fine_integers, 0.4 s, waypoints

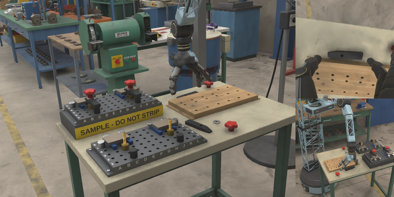R 804 -113 49, -8 3 -100, -30 -95 0, 134, tips 0 -80 176, 30 124 157, 0 78 179, -30 124 157. Camera -29 1169 570, 60 -72 -35, -78 -63 -6
80389,-11325,4917,-30880,4743,1292,13449,0,-8008,17613,3034,12431,15700,0,7771,17864,-3034,12426,15691

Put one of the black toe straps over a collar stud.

80449,-11425,1518,-30852,4886,1299,13546,0,-8051,17615,3034,12421,15780,0,7817,17746,-3034,12456,15664
